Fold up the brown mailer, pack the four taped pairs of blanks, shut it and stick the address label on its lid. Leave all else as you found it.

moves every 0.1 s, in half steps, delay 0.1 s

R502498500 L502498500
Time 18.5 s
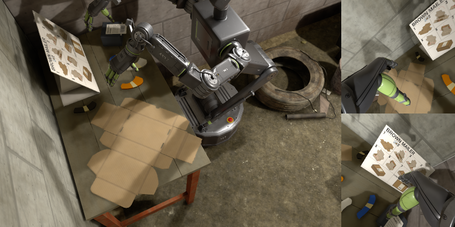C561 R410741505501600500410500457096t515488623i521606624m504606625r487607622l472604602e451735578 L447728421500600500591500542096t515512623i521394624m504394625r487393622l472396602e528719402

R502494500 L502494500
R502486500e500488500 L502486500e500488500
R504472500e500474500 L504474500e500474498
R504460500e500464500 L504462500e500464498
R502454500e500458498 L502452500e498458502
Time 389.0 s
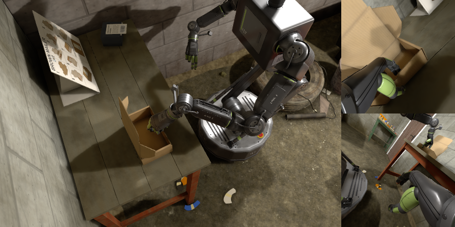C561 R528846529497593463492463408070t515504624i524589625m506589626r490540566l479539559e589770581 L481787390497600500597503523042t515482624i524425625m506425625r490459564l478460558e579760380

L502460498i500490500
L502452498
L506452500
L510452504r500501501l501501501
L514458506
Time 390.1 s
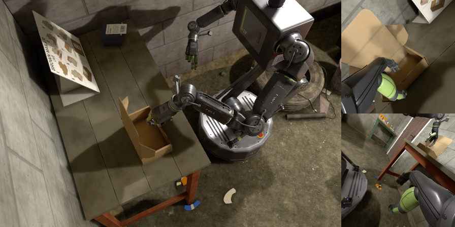C561 R528846529497593463492463408070t515504624i524589625m506589626r490540566l479539559e589770581 L484773392497600501597503522062t515492624i524415625m506414625r490460566l479461560e580756376

L608502473536496494500
L608504475538496492500
L604506479538496492500
L602508479538496492500
L600508479538496492500
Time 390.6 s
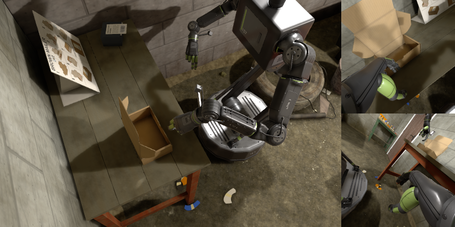C561 R528845529497593463492463408070t515504624i524589625m506589626r490540566l479539559e589770581 L513774386501594534596490525062t515492624i524415625m506414625r490460566l479461560e606761368

L598508479538496494500
L596510481536496494500
L594514483534496492500
L588514485530498496500
L586516485522502502500
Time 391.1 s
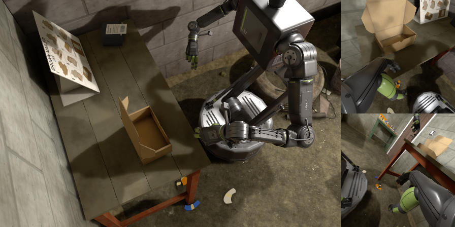C561 R528845529497593463492463408070t515504624i524589625m506589626r490540566l479539559e589770581 L539776382504578563594476523062t515492624i524415625m506414625r490460566l479461560e633761368

L588524485510506510500
L588534487500508514500e590510547
L590546487498508516500
L588556485498508516500
L586564485496508516500
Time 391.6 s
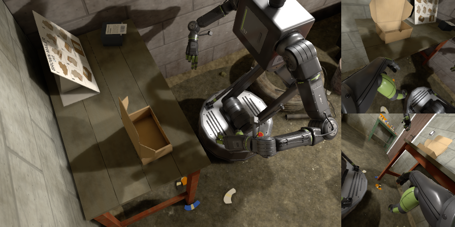C561 R528845529497593463492463408070t515504624i524589625m506589626r490540566l479539559e589770581 L563785378498575567598487517062t515492624i524415625m506414625r490460566l479461560e657763381

L582570487496510518500
L580576491496510518500
L576580493496510516500
L568582497496510516500
L562582503496510518500
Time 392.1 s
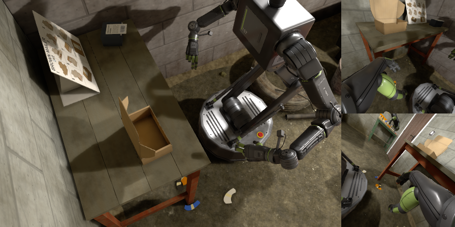C561 R528845529497593463492463408070t515504624i524589625m506589626r490540566l479539559e589770581 L585805375491576564599505509062t515492624i524415625m506414625r490460566l479461560e666768398

L556580510494510516500
L548578514490510512500
L542576520482512506500
L538576522472516500500
L536578524470516498500
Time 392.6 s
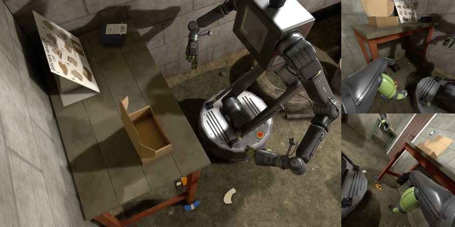C561 R528845529497593463492463408070t515504624i524589625m506589626r490540566l479539559e588770581 L599828378488581557599516498062t515492624i524415625m506414625r490460566l479461560e668772407

L534580524470514498500
L532584526470514498500
L528586528470516498500
L524588530470516498500
L522592532470514500500
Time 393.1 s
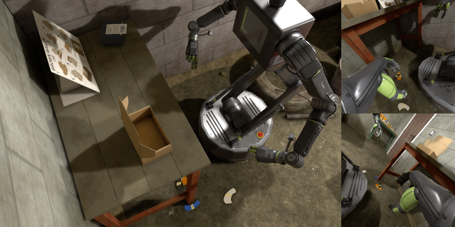C561 R528845529497593463492463408070t515504624i524589625m506589626r490540566l479539559e588770581 L609852385496594533597511480062t515492624i524415625m506414625r490460566l479461560e667775417

L518594534470514500500
L516596538470516498500
L512598542470516498500
L506592542470514498500
L502556526482508500500
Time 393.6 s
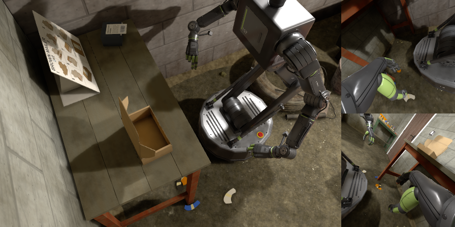C561 R528845529497593463492463408070t515504624i524589625m506589626r490540566l479539559e588770581 L613879394500600506594502465062t515492624i524415625m506414625r490460566l479461560e660781426

L500518508494504500500
hold
L500498500
hold
hold
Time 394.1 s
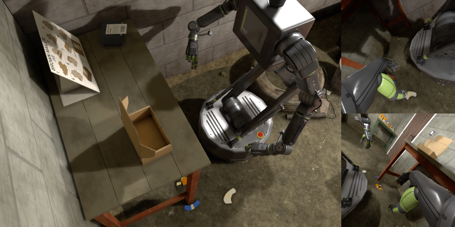C561 R528845529497593463492463408070t515504624i524589625m506589626r490540566l479539559e588770581 L614884396500600500593500462062t515492624i524415625m506414625r490460566l479461560e659781427

L498498498
L496498498
hold
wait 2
L500500500 B503502500
B513507500
